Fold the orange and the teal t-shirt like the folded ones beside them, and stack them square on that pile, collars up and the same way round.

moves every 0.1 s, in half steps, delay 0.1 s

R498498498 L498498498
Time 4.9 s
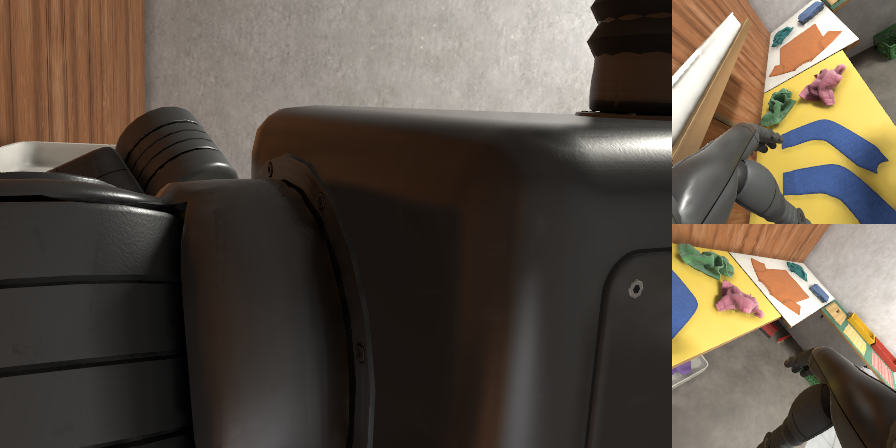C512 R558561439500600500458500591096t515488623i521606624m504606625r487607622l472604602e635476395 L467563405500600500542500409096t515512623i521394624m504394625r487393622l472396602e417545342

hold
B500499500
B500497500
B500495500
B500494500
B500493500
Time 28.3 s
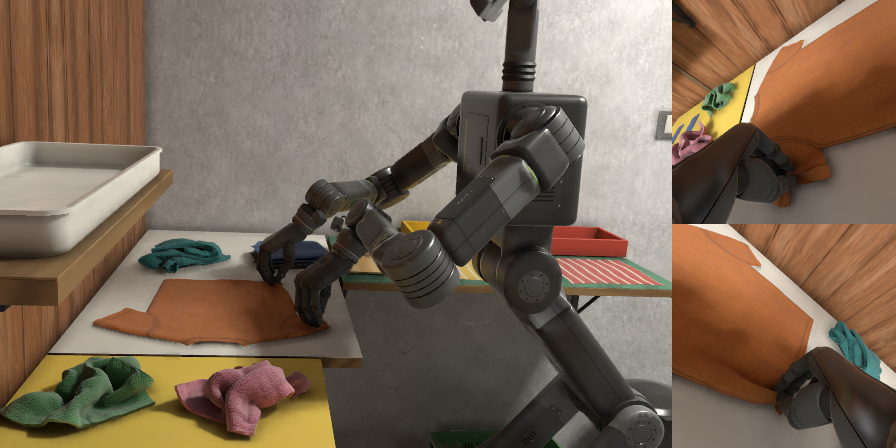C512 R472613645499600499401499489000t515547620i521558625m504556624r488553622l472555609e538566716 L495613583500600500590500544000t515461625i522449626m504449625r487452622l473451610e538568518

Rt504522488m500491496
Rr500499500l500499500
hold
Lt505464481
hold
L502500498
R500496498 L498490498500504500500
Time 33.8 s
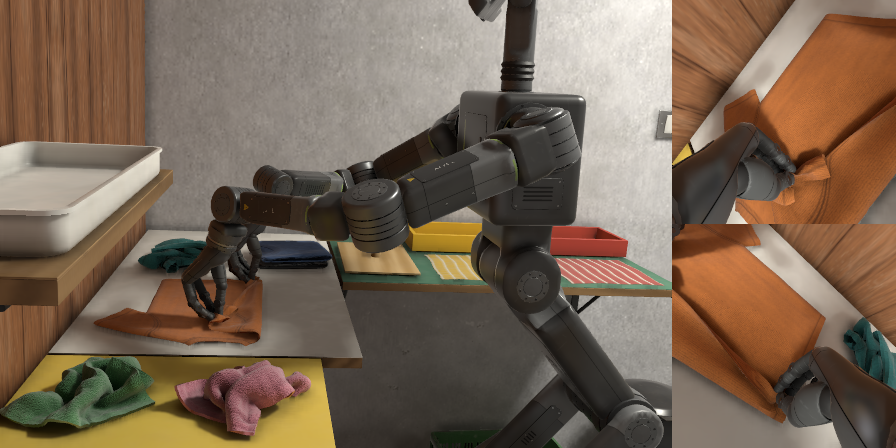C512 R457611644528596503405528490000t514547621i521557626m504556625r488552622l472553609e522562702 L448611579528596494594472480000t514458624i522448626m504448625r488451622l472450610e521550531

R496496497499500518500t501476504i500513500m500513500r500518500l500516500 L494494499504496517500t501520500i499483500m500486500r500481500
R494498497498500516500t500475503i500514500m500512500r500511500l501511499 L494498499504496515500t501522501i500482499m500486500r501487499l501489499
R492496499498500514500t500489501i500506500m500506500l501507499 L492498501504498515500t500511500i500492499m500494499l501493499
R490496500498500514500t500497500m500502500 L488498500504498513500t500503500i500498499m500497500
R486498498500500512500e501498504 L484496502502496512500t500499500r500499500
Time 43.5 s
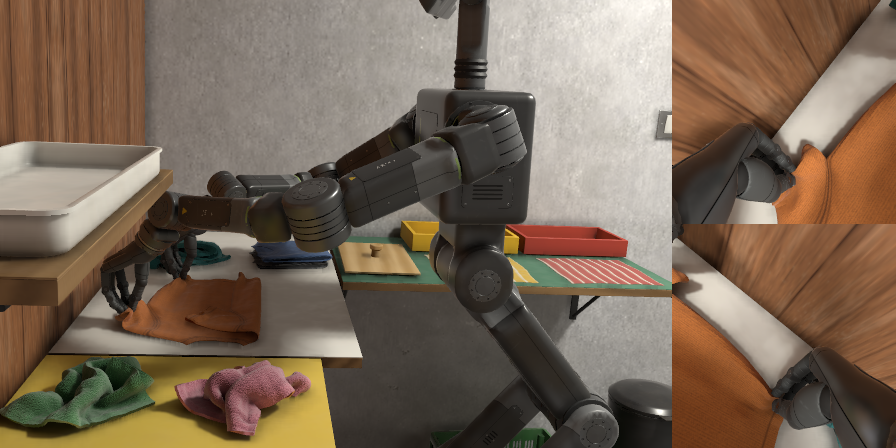C512 R416610641500600500401500489000t515538625i522552626m503551626r487547622l472549609e499563698 L408607575500600500597500475000t515460625i522449626m504451625r488453622l472451609e498550528

R510482500 L524470500500486500500
R510482500 L528468500500486500500
R512482500 L534468501502484502500
R514482502500500502500 L538468500502482502500
R516484502 L542470500502482502500
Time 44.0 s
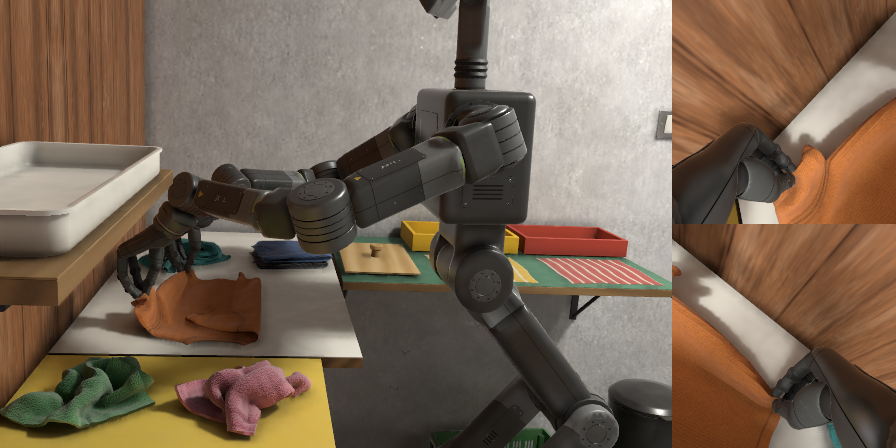C512 R419606641500600500401500489000t515538625i522552626m503551626r487547622l472549609e499563700 L414600575499600500599501488000t515460625i522449626m503452624r488453622l472451609e500549521

R518486501499500504500 L542470500500482502500
R518486501 L544474501500482502500
R518488501499500504500 L546478501500482502500
R516490500499500504500 L546486503499482504500
R514494500501500504500 L544490503499482504500e507504491
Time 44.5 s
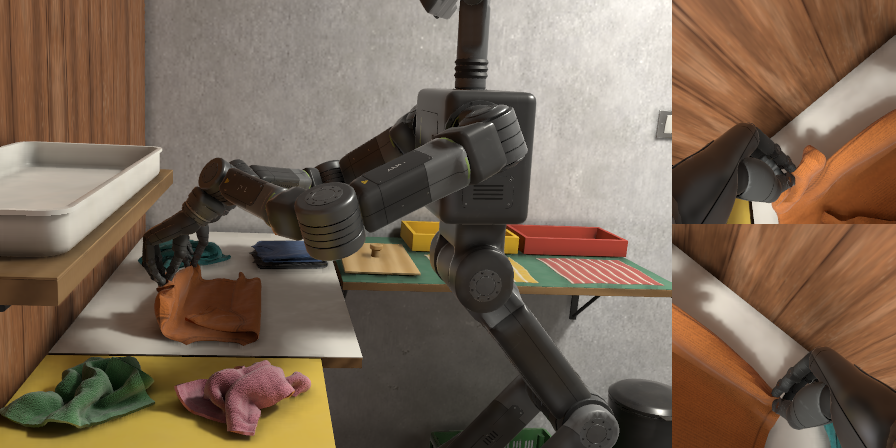C512 R423603641496600499401496489000t515538625i522552626m503551626r487547622l472549609e501563703 L425593576496600500600504504000t515460625i522449626m503452624r488453622l472451609e503550516

R514496502501500506500 L546498503499482504500e507506491
R514500500499500506500 L546502503499484506500
R514504500499500508500 L548510503499484508500
R514504500498500510500 L548512503498482510500
R514508500500500512500 L548516503498482510500
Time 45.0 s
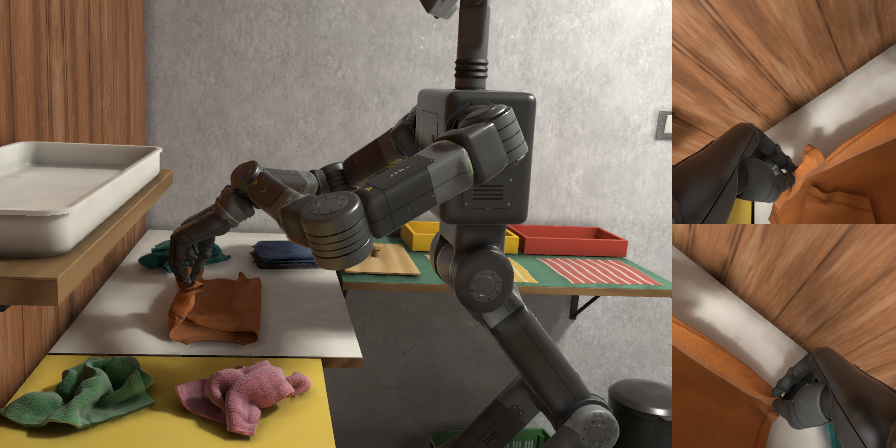C512 R425603642491600499401491490000t515538625i522552626m503551626r487547622l472549609e504564706 L436594577490599498598510520000t515460624i522449626m503452624r488453622l472451609e505553514

R514508500500500512500 L546516505498484510500
R512510500498500510500 L542518504497486510500
R510508500498500510500 L538520504497488510500
R508508501498500510500 L534520501497488510500
R508508499498500510500 L530522503497488508500e507516509
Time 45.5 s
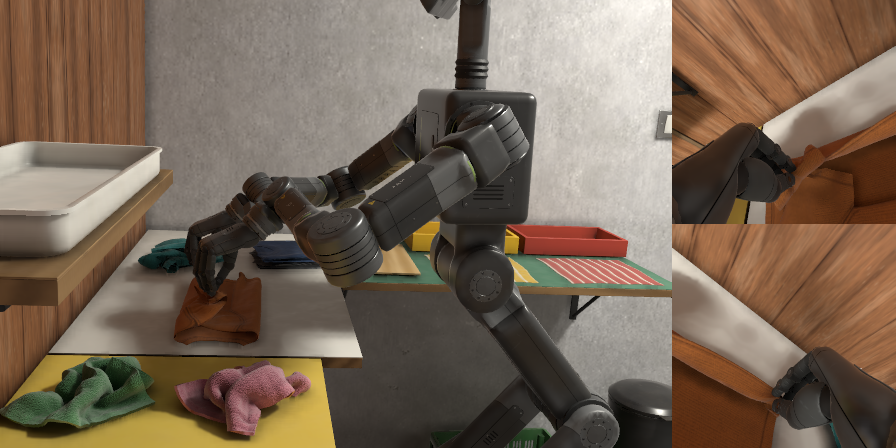C512 R428606642481598498402481490000t514538624i522552626m503551626r487547622l472549609e509567708 L447599578481598494593519532000t515460624i522449626m503452624r488453622l472451609e509560515

R508510499500500510500 L526522502497490508500
R508512499501500508500 L524524504497492508500
R508514501501500508500 L524528502497492508500
R506512501499500508500 L522528501497492508500
R504512499499500508500 L520530501497492508500
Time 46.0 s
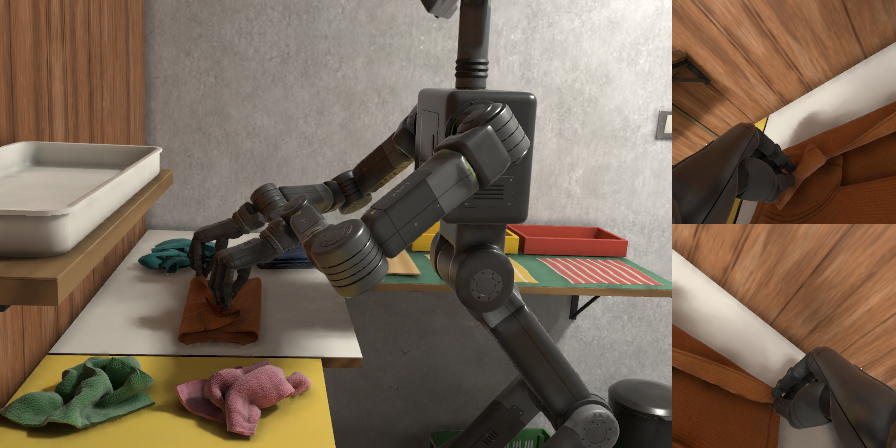C512 R429609642474596497404473490000t514539624i522551626m503551626r487547622l472549609e513569709 L452605579475596489588527539000t515459624i522449626m503452624r488453622l472451609e511565518

R504510501499500508500 L514526502497494508500i496523489
R504508499 L508516501497496504500
R502502500
L502500498
Lt505464481
hold
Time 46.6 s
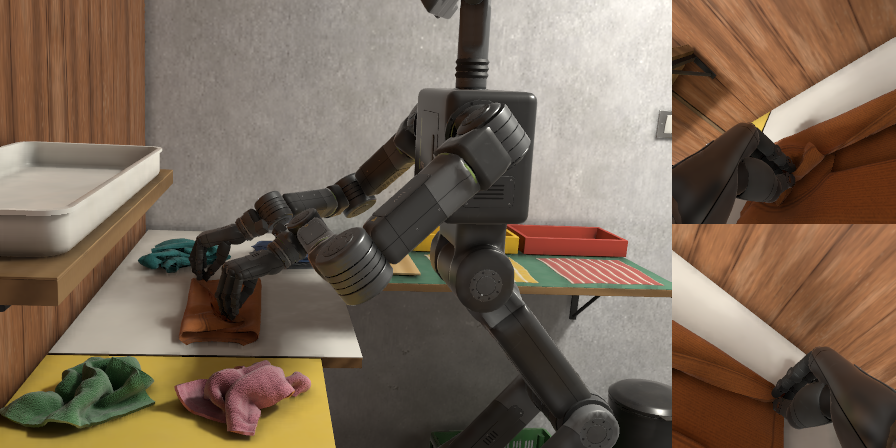C512 R429611642470595496405469490000t514539624i522551626m503551626r487547622l472549609e516571710 L454610579472595487586531542000t515460625i522449626m503452624r488453622l472451609e513569520

hold
hold
R500498500
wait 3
R502498500501500494500t505529486i497485493m501494496r500503500l500503501 L504498499503502494500t504470485i497518491m502504497r500497500l499497501
R504498499502500488500t503509495i498501498m501506498r500511501l498511502 L506496499506504489500t502491495i498501498m500492500r499489501l498489502
R506498499502500484500t501488500i499515501m501514500r500521501l499522501e482484501 L508496499506506485500t500514500i499484500m500479502r499480501l499477501
R508496499502500484500t501480500i499519500m501517500r500522500l501523500 L508496501506506485500t500522501i500480499m501483501r500480500
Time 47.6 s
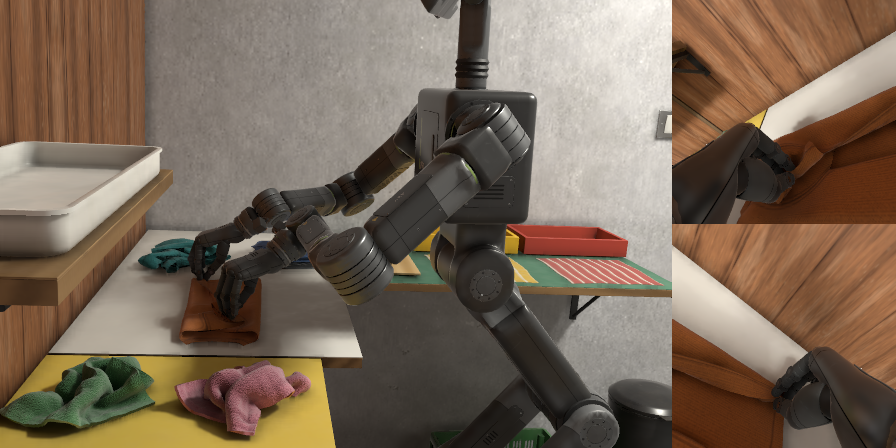C512 R430612642475597497404475490000t514541623i522553625m504555625r487554622l471556611e514570710 L455610579477597489588525541000t515458623i521446626m503447624r487447622l471444611e513568519

R510496502502500484500t501476501i499519499m500516500l502515499 L512496502506508485500t500525501i500479499m501485500r501487499l502485499
R514496498500500484500t500488501i499512499m500510500r500508499l502507499 L514496502506508487500t500513500i500489499m501491499r501491499l502494499e498490488
R516496498500500484500i499505500 L516496502506506487500t500503500i500497500m500494500l501496499e498490488
R518494501501500482500l500501499 L520498503506506485500
R520494501503500480500t500501500 L526498504507506483500
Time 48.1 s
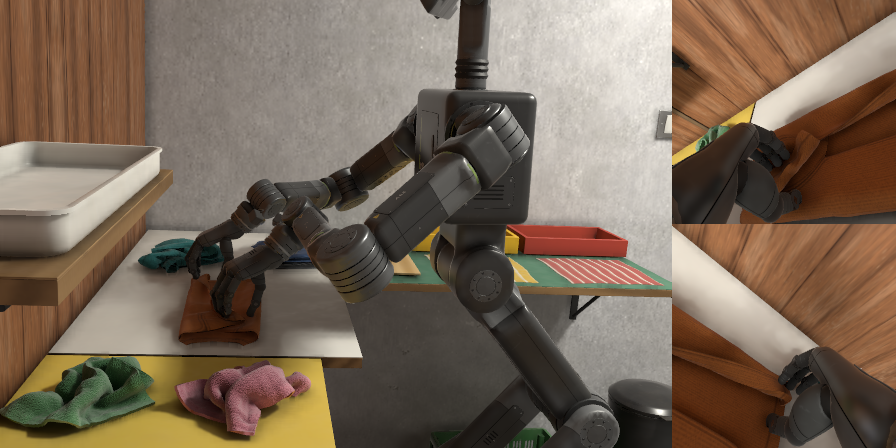C512 R433611643489599499401489490040t515519624i521574625m504574625r487574622l473575610e511567710 L459610580489599496593511536040t515481624i521426625m504427625r488427622l472425610e513566516

R524496500503500480500 L530498505505508483500
R527496498501500480500 L530496503505508483500
R528496500501500480500 L530498503504506484500
R528496502503500482500 L528498502504506486500
R530496503502500486500 L526498504504508488500
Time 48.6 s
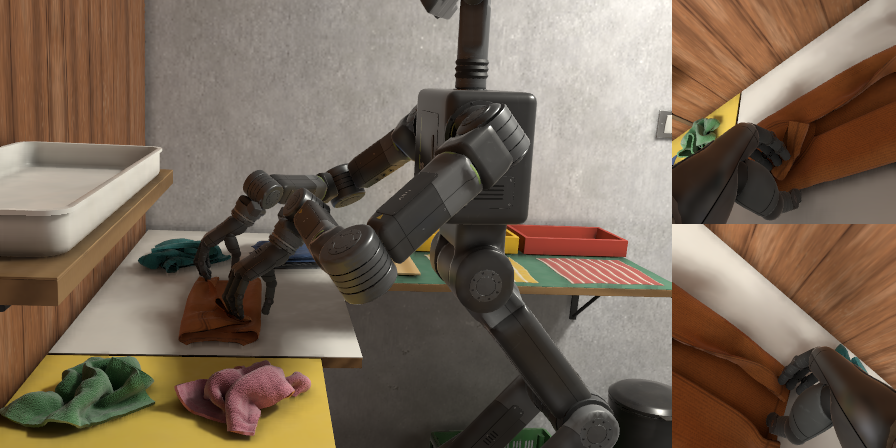C512 R440611643507600501401507490039t515520624i521574625m504574625r487574622l472576609e509565709 L466610582504600501595496531039t515480625i521426625m504426625r488426622l472424609e514566514

R528496502502500490500 L520496503503510490500
R526494502501500492500 L514496502503510494500
R524488500500496498500 L509490497500512498500
R522480499499492504500 L505484495500516502500
R521470497499486508500 L503472492499520508500
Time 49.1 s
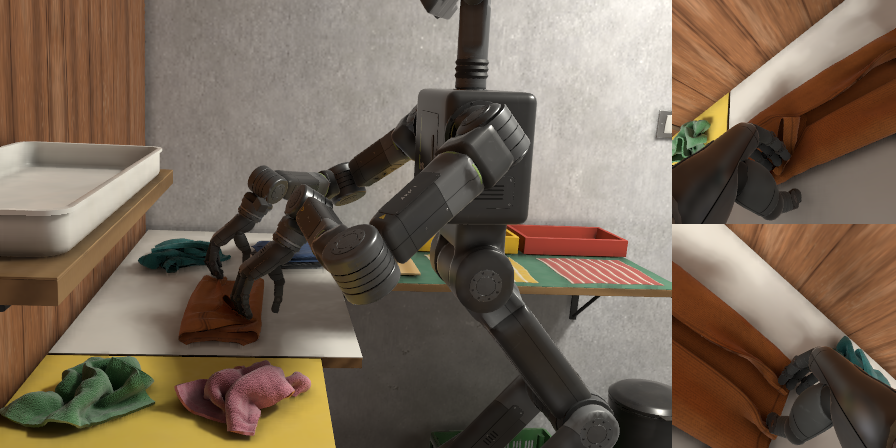C512 R446609644513599502402513488039t515520624i521573625m504574625r487574622l472576609e509564711 L470609582510599502597490521039t515480625i521426625m504426625r488426622l472424609e515565512

R521460495498480512500 L504462488498524510500e501472468
R521452495496476514500 L504456484498526510500e504466462
R519452495496472512500 L504456484500528510500e508466461
R517456493497472510500 L504458484501528508500
R518460491497472508500 L502462484501528506500
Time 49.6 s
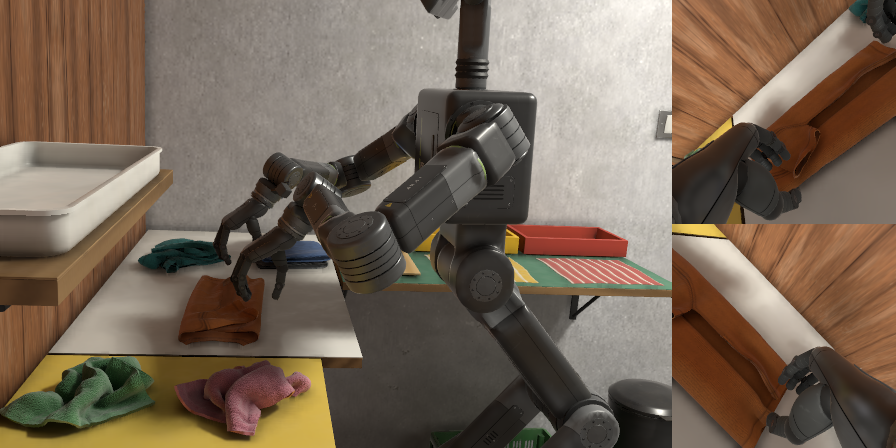C512 R451599643503600501405503468039t515520624i521573625m504574625r487574622l472576609e513560718 L470599579502600500600498499039t515480625i521426625m504426625r488426622l472424609e516559504

R518466491499474504500 L500468484502528502500
R518472489500476502500 L496474483500528500500
R517476484500476500500e495480507 L493476483500526500500
R517478478500476500500 L489478482500526500500
R518478474500476500500 L483480479500528500500
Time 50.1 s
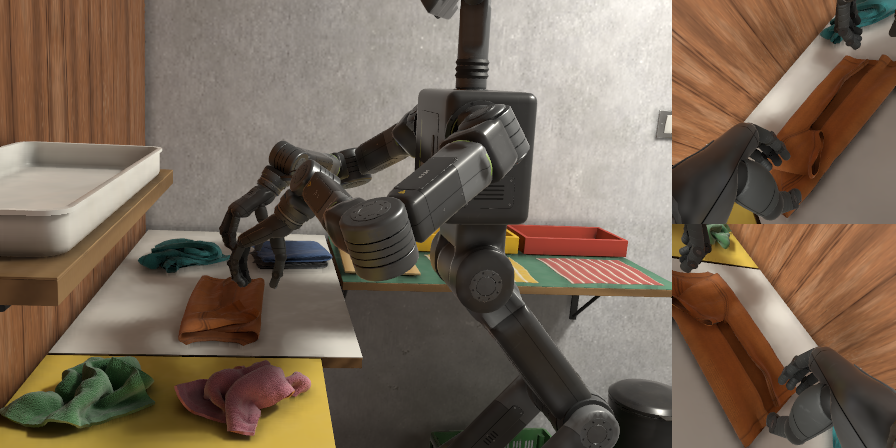C512 R455592640500600500415500448039t515520624i521573625m504574625r487574622l472576609e513555722 L469592575500600500597500475039t515480625i521426625m504426625r488426622l472424609e520551495

R519480470500474500500 L479480479500530500500
R517480466500474500500 L473480478500530500500
R518480462500474498500 L471482477500530500500
R518482460500474498500 L465482476500530500500
R517484458498474500500 L463484476500530500500
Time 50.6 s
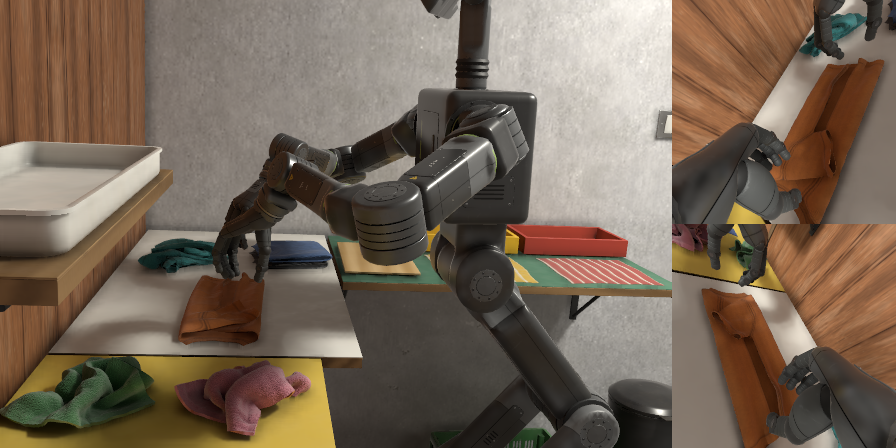C512 R460587632500600501429501430039t515520624i521573625m504574625r487574622l472576609e510554720 L463588570500600499587500450039t515480625i521426625m504426625r488426622l472424609e523544490

R517486454498474500500 L459484476502530500500
R519488452500474500500 L459488476502532500500
R520490450500474500500 L456488473500532500500
R517492452500474500500 L457490475500530500500
R511494469500482500500 L474492486500520502500
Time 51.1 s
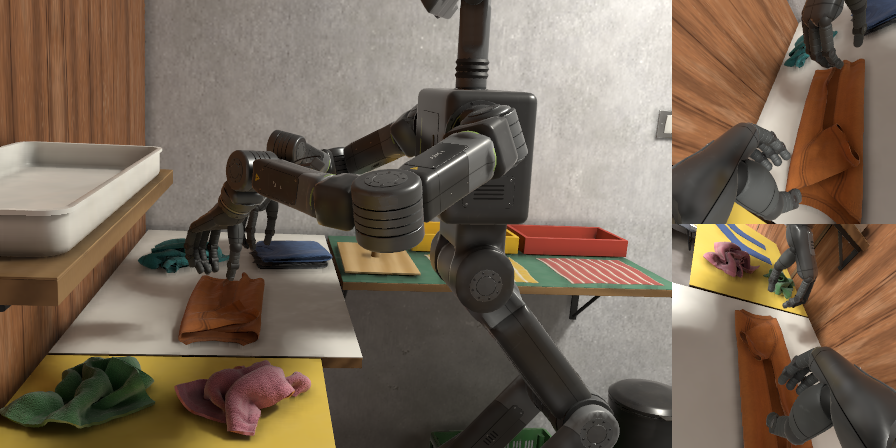C512 R464585620500600500447500415039t515520624i521573625m504574625r487574622l472576609e503554713 L452585563500600500570500429039t515480625i521426625m504426625r488426622l472424609e522540489

R506496489 L493498495
L502498500
hold
hold
hold
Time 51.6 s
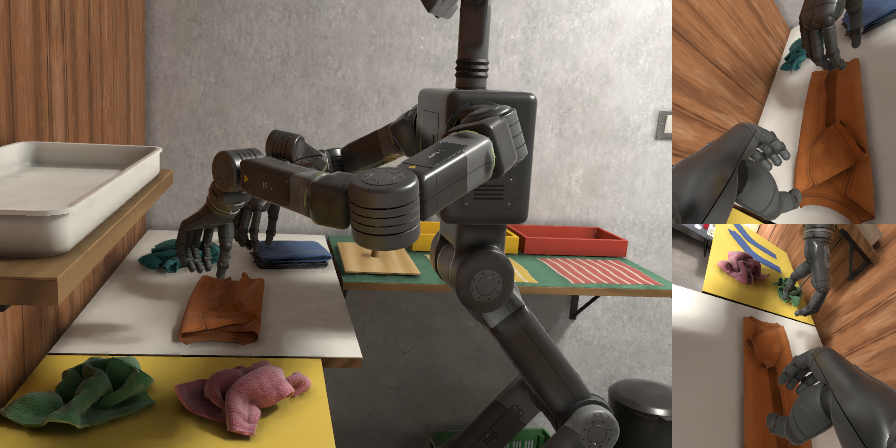C512 R465584617500600500452500412039t515520624i521573625m504574625r487574622l472576609e501555710 L450584562500600500566500424039t515480625i521426625m504426625r488426622l472424609e521539489

hold
hold
L502498502
hold
hold
hold
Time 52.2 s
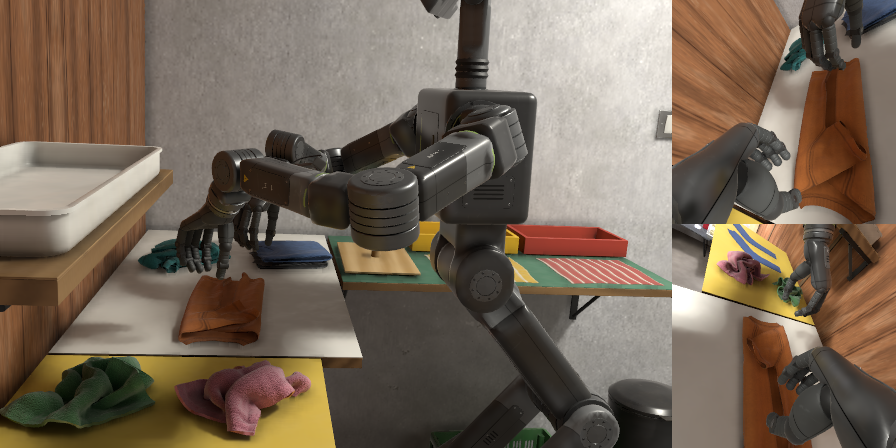C512 R465584617500600500452500412039t515520624i521573625m504574625r487574622l472576609e501555710 L449584562500600500566500424039t515480625i521426625m504426625r488426622l472424609e521539490

R473504476500494500500 L520508499500514500500
R447510451500486500500 L539518498500528500500e516500486
R435512437500482500500 L545522495500534500500
R437512438500482502500 L543522494500532500500
R442512441500484502500 L541522496500530498500
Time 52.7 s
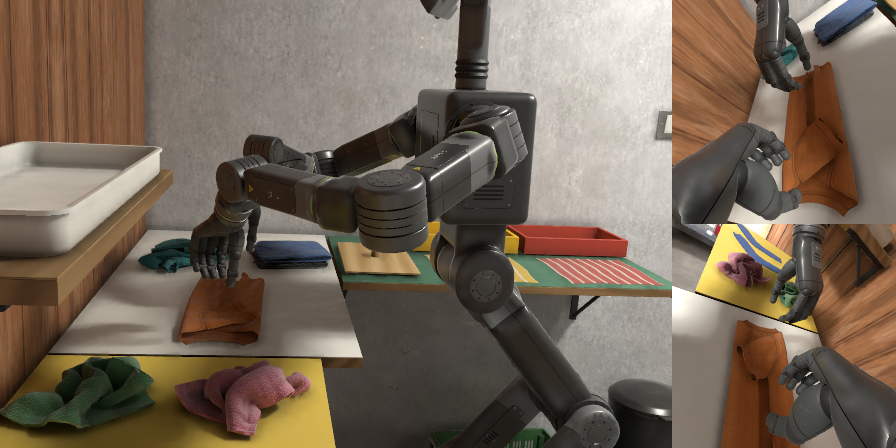C512 R455587608501600501460501408039t515520624i521573625m504574625r487574622l472576609e495556701 L456588561500600500551500414039t515480625i521426625m504426625r488426622l472424609e523539488

R448514444498486502500 L541520498500528498500
R456514445498486502500 L535520499500526500500
R461516448500488502500 L531520499500524500500
R470516447500490502500 L526520500500520500500
R480518448500490500500 L522522499500518500500
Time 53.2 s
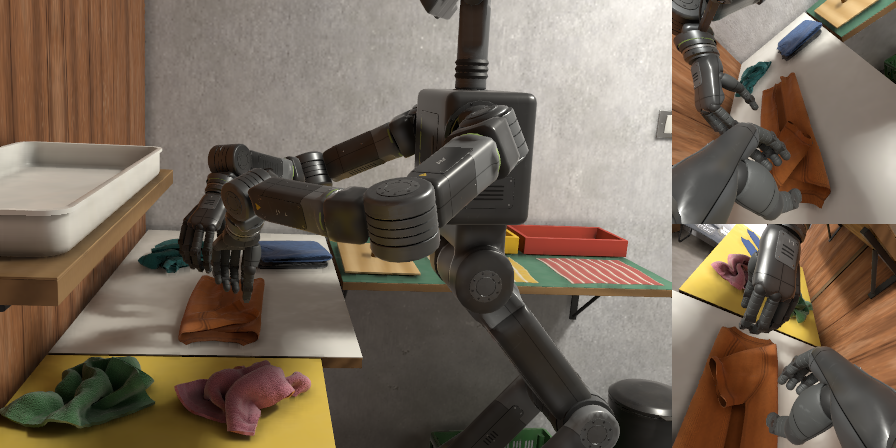C512 R443591593500600500472500404039t515520624i521573625m504574625r487574622l472576609e488556683 L465594561500600500529500404039t515480625i521426625m504426625r488426622l472424609e527542486

R487520450500490500500 L516520500500514500500
R492520446500492502500 L512522500500510500500
R496522445498492502500 L506522501500506500500
R499524443498492502500 L504522503
R499528443500492500500 L501520504500502500500
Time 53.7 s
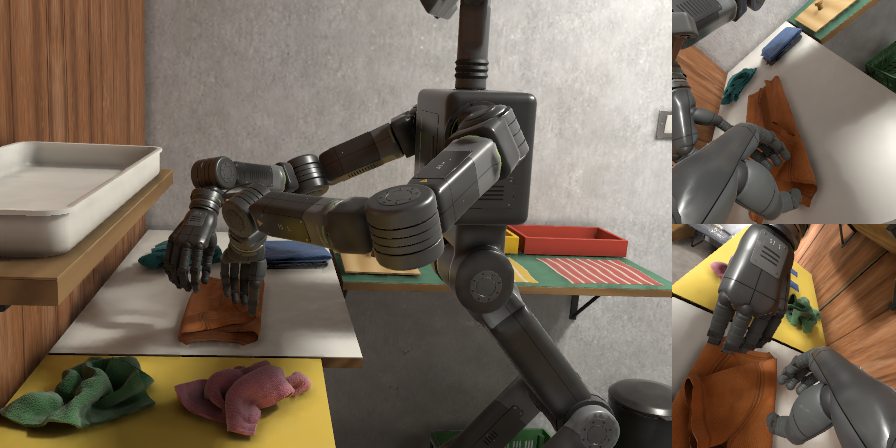C512 R440597578500600500480500402039t515520624i521573625m504574625r487574622l472576609e485556668 L468600560500600500520500402039t515480625i521426625m504426625r488426622l472424609e528544486

R499528441500494500500e498494435 L502522502500502500500
R499528443500494502500 L502522502500502500500
R500528449500494502500 L502522502500502500500
R501526456e504492448 L502520502
R501524464498496500500e501486456 L502520502500502500500
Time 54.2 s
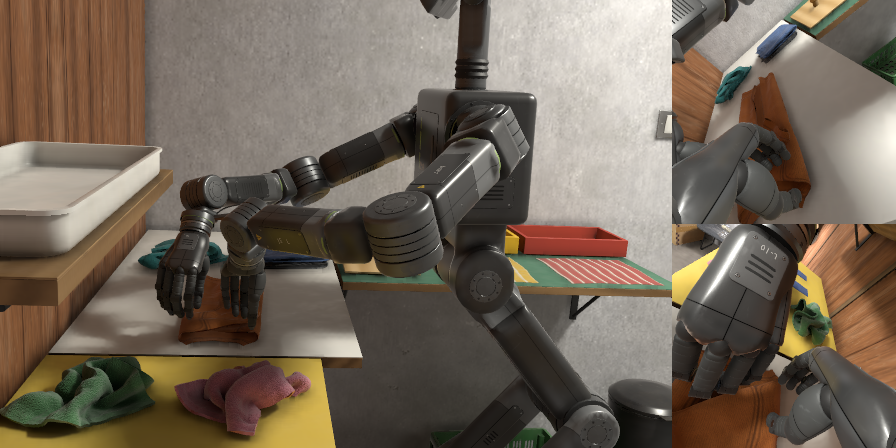C512 R440605563500600500486500401039t515520624i521573625m504574625r487574622l472576609e486555652 L468606560500600500518500402039t515480625i521426625m504426625r488426622l472424609e528547487

R502522476e501486468 L502518502
R500520486500498502500e502492476 L502516502
R501516494e502496486 L502512502
R502514500e501498492 L502512502
R502512500e501498494 L502510502
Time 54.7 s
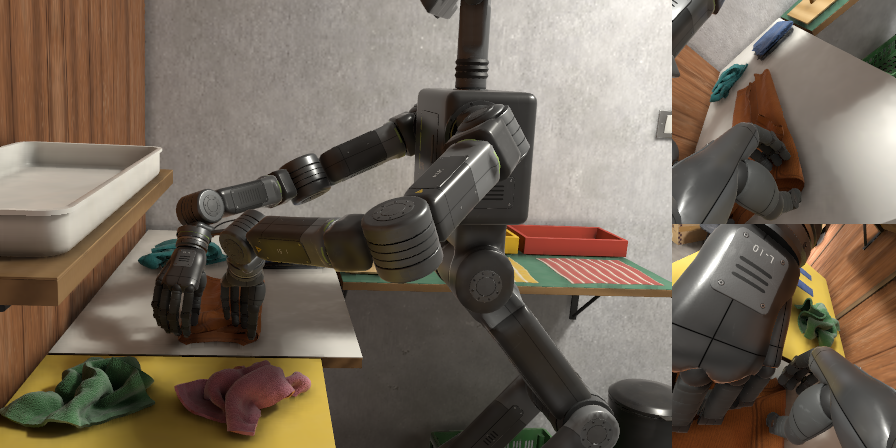C512 R439610558500600500488500401039t515520624i521573625m504574625r487574622l472576609e486553644 L468611560500600501517500401039t515480625i521426625m504426625r488426622l472424609e528549488

R502510502e499498496 L502510500
R502510502e499496496 L502508500
R502506502e499496496 L502506500
Re501498496 L502506502
R502504502 L500506500498500500500
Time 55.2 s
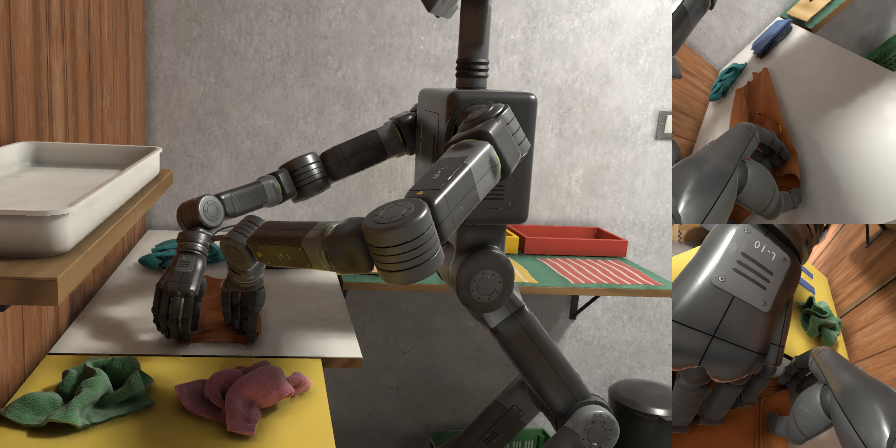C512 R440613558500600500488500401039t515520624i521573625m504574625r487574622l472576609e486552643 L468613561500600501517501401038t515480625i521427625m504427625r488426622l472424609e528550489

Rt500501500
L502504500
Li499500501
hold
R501504504t500505500i500495500m500495500r500495500l500494500 Lt500493500i500504501m500504501r500505500l501505500
R501504506 L499506504i500505500
R502504510i500495500r500495500l500494500e494496511 L499506506i500506500m500505500r500505500
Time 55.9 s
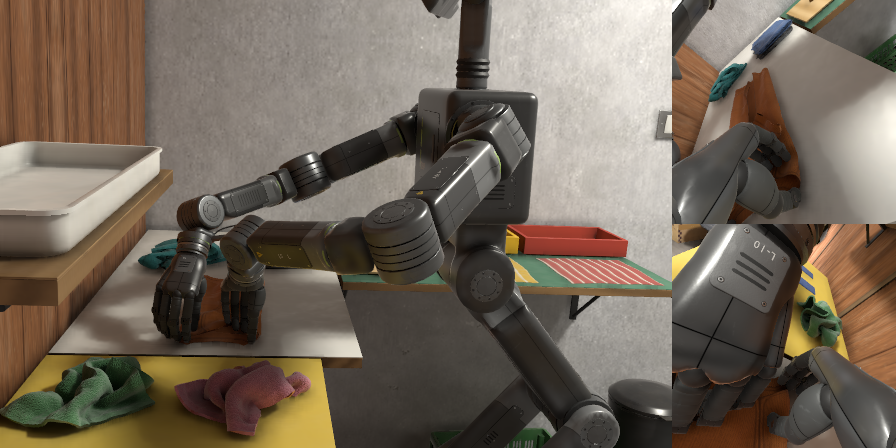C512 R440613558500600500488500401038t515520624i521572625m504573625r487573622l472574609e486552643 L468613561500600501517501401036t515479625i521428626m504428625r488427622l472425609e528550489

R502504510t500505500i500495500m500495500r500495500l500495500e494494513 L501506506t500495500i500507500m500506500r500505500l500504500
R502504510t500504500i500495500r500495500l500495500e494496513 L501506506t500495500i500506500m500505500r500505500l500505500
R502504510t500504500i500494500m500495500r500495500l500495500 L501506506t500495500i500507500m500505500r500505500
Rt500504500i500494500m500495500r500494500l500495500 L501506504t500495500i500507500m500506500r500505500l500505500
R501506508t500504500i500494500m500495500r500494500l500495500 L502506502t500495500i500507500m500505500r500505500l500505500
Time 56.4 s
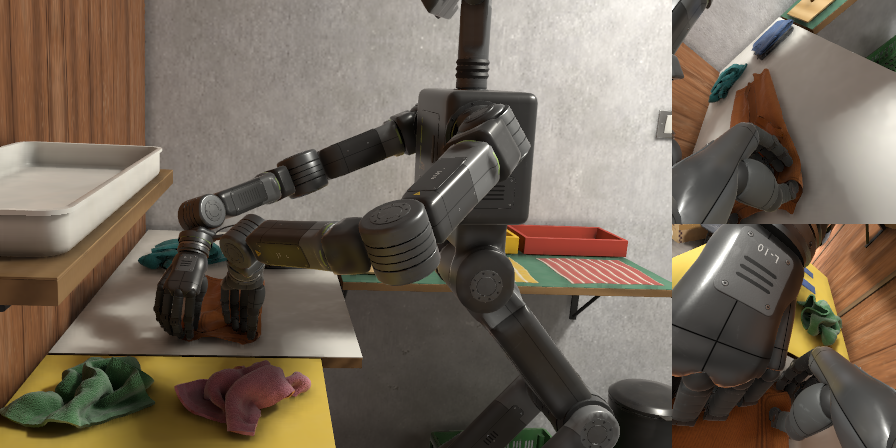C512 R440613560500600500487500401022t515527624i521563626m504565625r487564622l472564609e485550646 L467613563500600501517501401017t515469625i521437626m504437625r488437622l473433609e527551490

Rt500504500i500494500m500495500r500494500l500495500 L502508502t500495500i500508499m500505500r500505500l500505500
R501506506t500504500i500494500m500495500r500494500l501495500 Lt500494500i500508499m500506500r500505500l500506500
Rt500505500i500493500m500495500r500494500l501495500 Lt500494500i500507500m500505500r500505500l500506500
R501506504t500505500i500493500m500495500r500494500l500495500 Lt500494500i500506500m500505500r500505500l500506500
Rt500506500i500492499m500494500r500494500l500495500 Lt500493499i499502499m500506499r500505500l500506500
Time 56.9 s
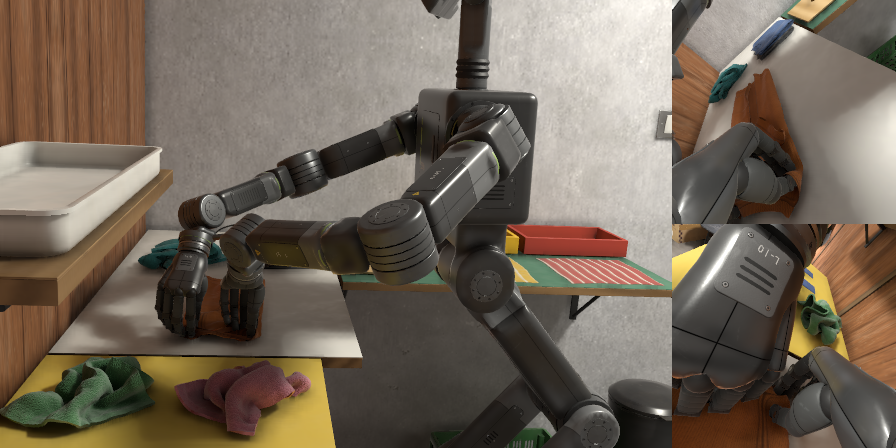C512 R440613561500600500488500401011t515530625i521555626m504558626r487554622l473557609e484550647 L467613564500600501517501401001t515462625i522446627m504445626r488444622l472442610e526551490

Rt500501500i500492498m500494500r500494500l500495500 Lt500492499m500506500r500505500l500506500
Rm500494499l500495500 Lt500493499m500506500r500506500l500506500
Rm500493499 Lt500498499m500506499
Rt500505499i500498499m500498499 Lt502485494i500510497m500505497
Rt502518495i499492497m500496498 Lt504471487i499517494m501508495
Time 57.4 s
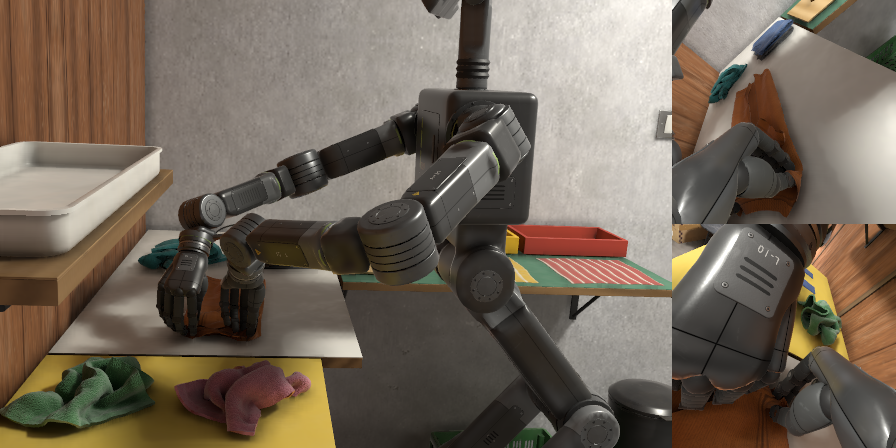C512 R440613561500600500488500401005t514530625i521549625m504551626r487548622l472550609e484550647 L467613564500600501517501401000t514461626i521445626m504449627r488452622l472450610e526551490

Rt503531489i498486494m501493496 Lt505461480i498522491m501510494
Rt505540482i498482491m501490495
R501506504i497481490 Li497521490
Rm500490495 Lr500501500
Rt505537482 Ll500501500
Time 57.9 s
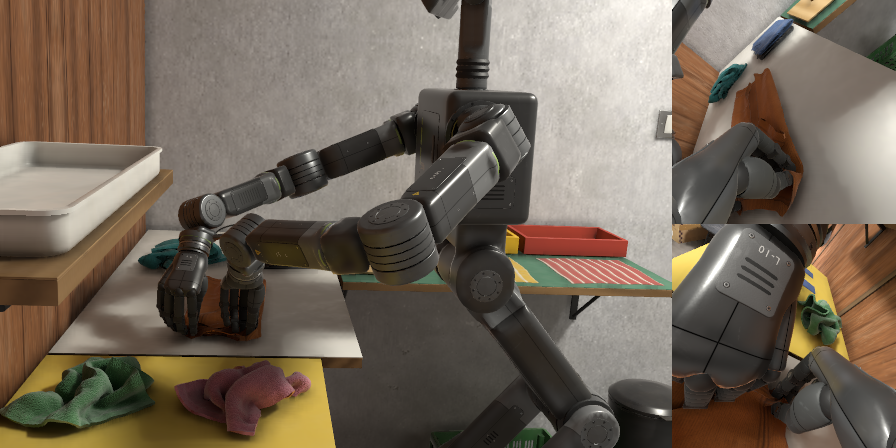C512 R440613561500600500488500401000t514534625i521549625m505550625r487548622l472549609e484550647 L467613564500600501517501401000t514458625i522447626m503449626r488452622l472450610e526551490

hold
R499498506 L504500503
R498490510 L503492505
R498482514500498500500e492486515 L502484510
R500474516i497478489 L502474516
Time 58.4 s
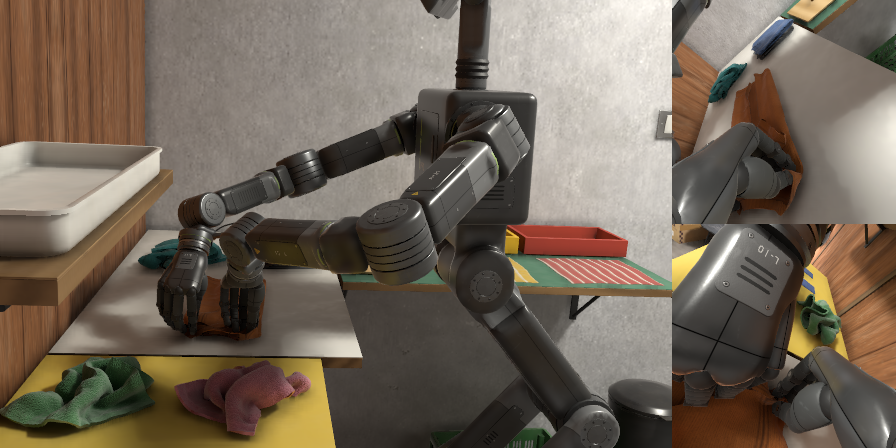C512 R439612562500600500488500401000t514535624i521550625m503550625r487548622l472549609e484550648 L467612564500600500517500401000t515457625i522447626m503449626r488453622l472451610e526551490

R502470516498496500500 L503470521
R501470520 L503470521
R501468522500496500500 L501468522500502500500e485486506
R498466524t505537482 L500466526
R498464526500496500500 L500466528500502500500
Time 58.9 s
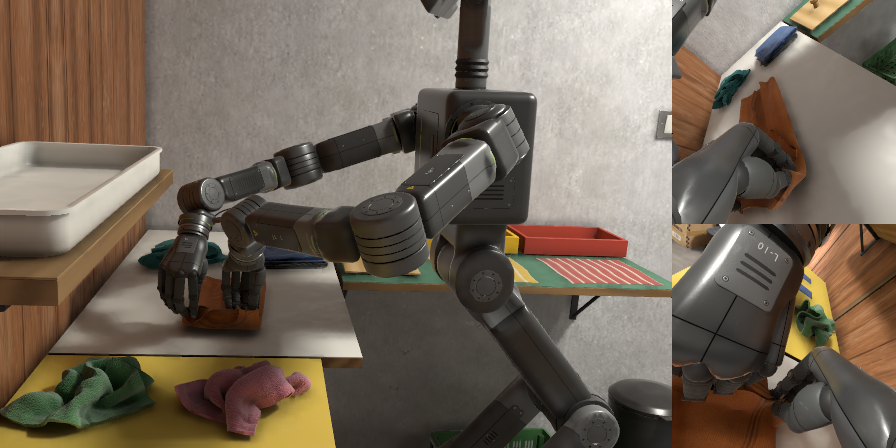C512 R439605566500600500491500400000t514535624i522550625m503550625r487548622l472549609e482547654 L467605569500600500516500401000t515457625i522447626m503449626r488453622l472451610e524548491

R499464530500496500500m502490494 L499464530500502500500
R499462532500496500500 L499460534500504500500
R501462536500496500500 L501460536500504500500
R500472526m500489494 L502472527
hold
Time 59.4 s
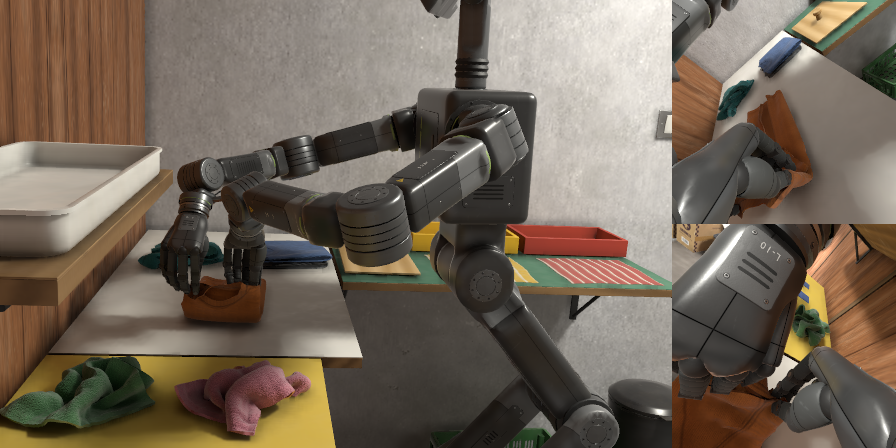C512 R438596574499600500494500400000t515535624i522550625m505550626r487548622l472549609e480543662 L466596576500600500514500401000t515457625i522447626m503449626r488453622l472451610e518546494

hold
hold
hold
hold
R501474522500496500500 L501476522
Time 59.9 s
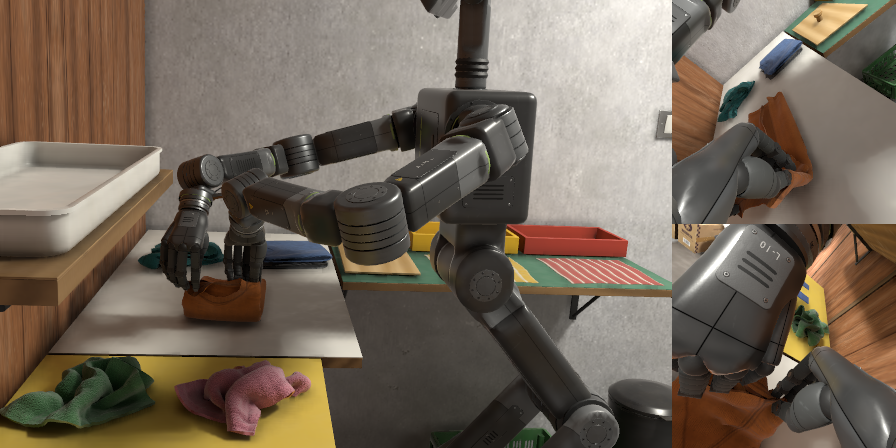C512 R438596574500600500494500400000t515535624i522550625m503550625r487548622l472549609e480543663 L466595577500600500514500401000t515457625i522447626m503449626r488453622l472451610e518545495

R500452540500494500500 L500452542500502500500
R498442550500492500500 L498442552
R498448552500492500500e496472540 L498448552498502500500
R498454550500492500500 L498454550500502500500
R500462551500494498500 L499462548500502500500e467480531
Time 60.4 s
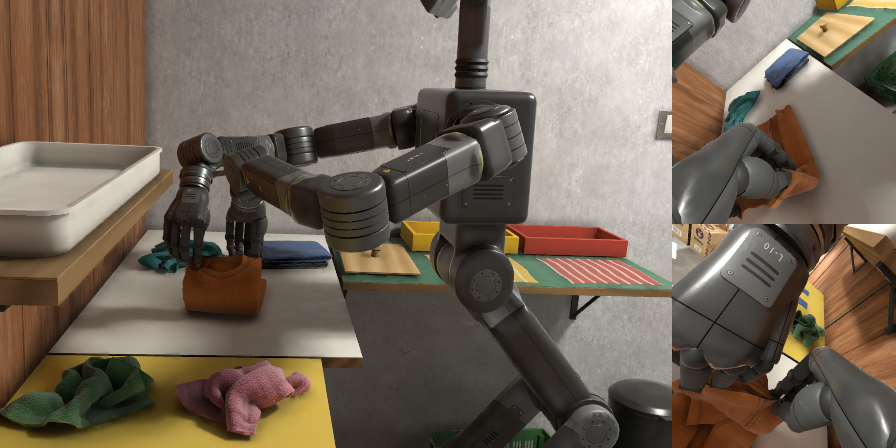C512 R437585584499600500500500400000t515535624i522550625m503549625r487548622l472549609e479538671 L465585587500600500512500401000t515457625i522447626m503449626r488453622l472451610e511542500

R501468549500494498500 L499468548500502500500
R498474550500494500500 L500474551
R498480550500492500500 L500482551500502500500
R498488550500494500500 L498488550500502502500
R500496551500494500500 L498496550
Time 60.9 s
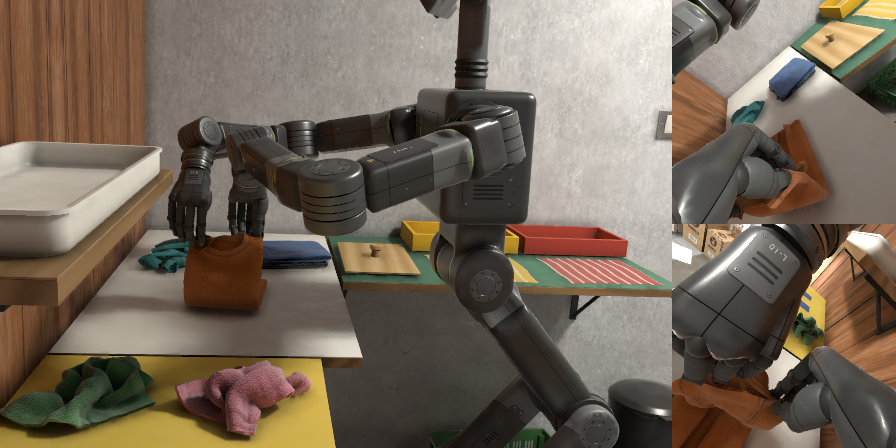C512 R436578597500600500506500400000t515535624i522550626m503549625r487548622l472549609e480535680 L464578600501600500511500401000t515457625i522447626m503449626r488453622l472451610e503539508

R500504553498494500500 L500504553498502500500
R499512557494494499500 L500512555494502499500
R498518556492496499500e516514539 L499516557492502501500
R497520558490496498500e518516539 L497520558490502500500
R498524556490494498500e523520536 L498524556490502500500
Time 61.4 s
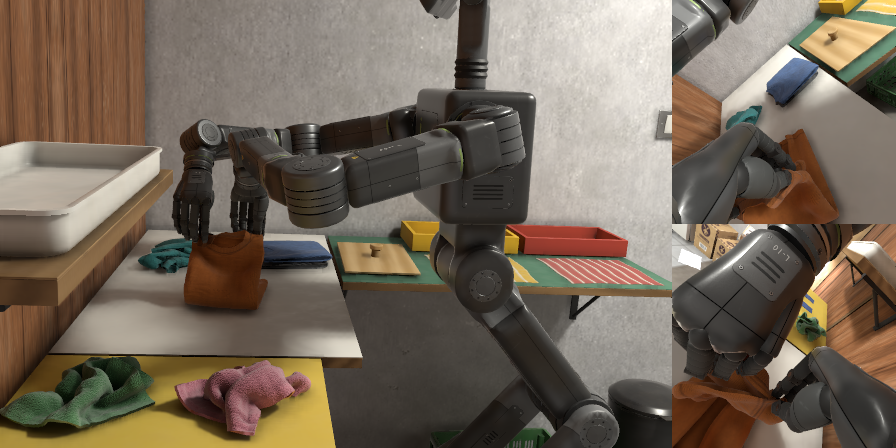C512 R435580609500600496510496401000t515535624i522550626m503549625r487548622l472549609e483538690 L463580612501600496509496400000t515457625i522447626m503449626r488453622l472451610e497539520

R498528554488494498500e522524530 L500528555488502500500
R498530550488496498500 L500530551488502500500
R501532549488496498500 L501530549488502500500
R499532544488496500500 L500530542490502500500
R500532538490496498500 L500530538490502500500
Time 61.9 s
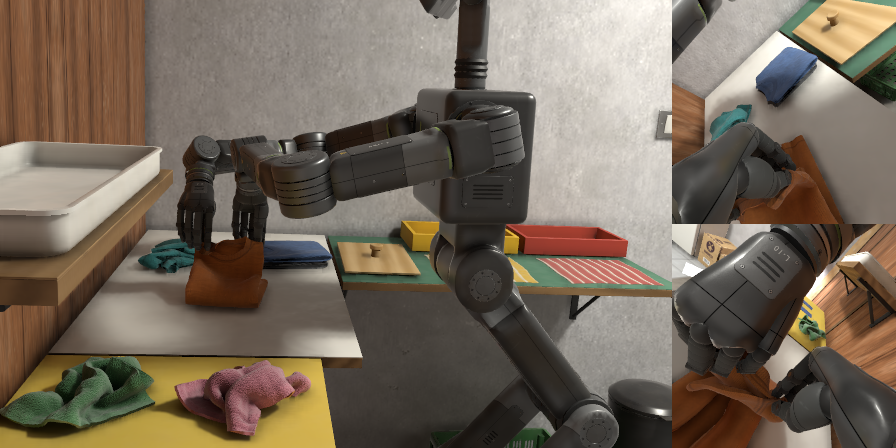C512 R434589624502599484514484402000t515536624i522550626m503550625r487548622l472549609e488544698 L462589627501599484507484401000t514457625i522447626m503449626r488453622l472451610e491539537

R501532535492494499500 L501532535490502500500
R499534532492494499500 L501534535492502501500
R499536532490496498500 L501538533492502501500
R501540531490496498500 L501540531490502500500e502504555
R502542529492494499500 L502542529490502500500
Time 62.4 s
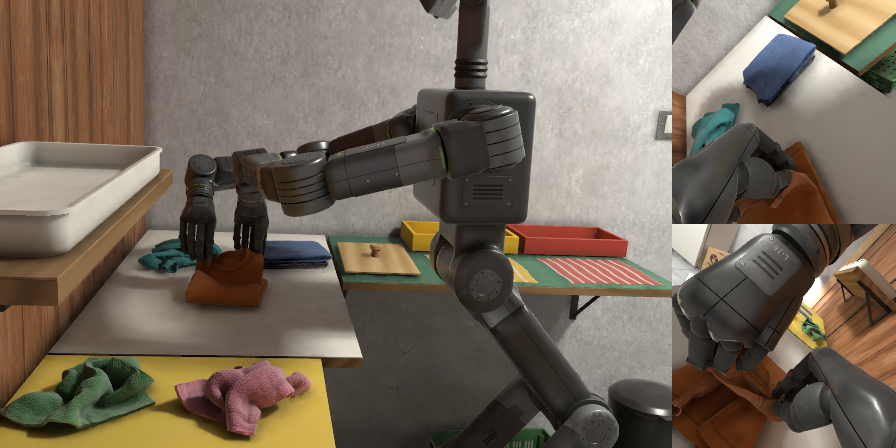C512 R433598633505597476518475405000t515536624i522550626m503550625r487548622l472549609e491549700 L462598636502597476505476403000t514457625i522446626m503449626r488453622l472451610e490542551

R500544524492494499500 L500542524492504501500
R501542520492496499500 L501542520492504501500
R502528512494498499500 L502526512
L503508505
hold
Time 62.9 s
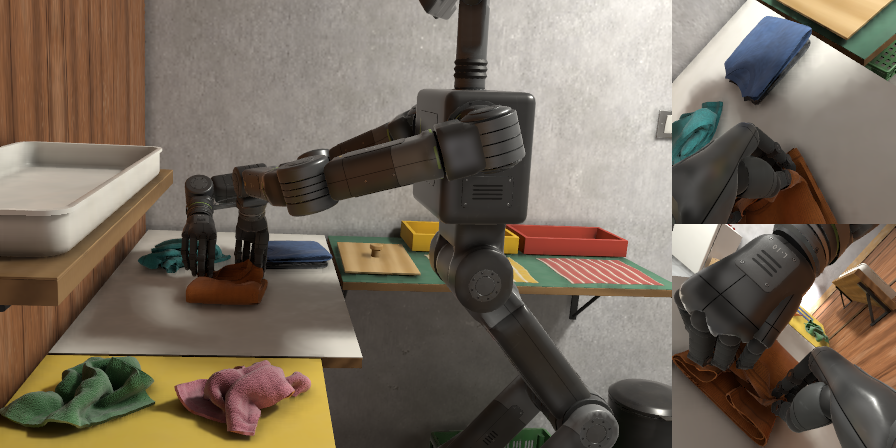C512 R433608638507595469521468407000t515536624i522550626m503550625r487548622l472549609e492555697 L461608641501595469503469405000t514456625i522446626m503449626r488453622l472451610e492544563

hold
R502498498
hold
hold
L503498496
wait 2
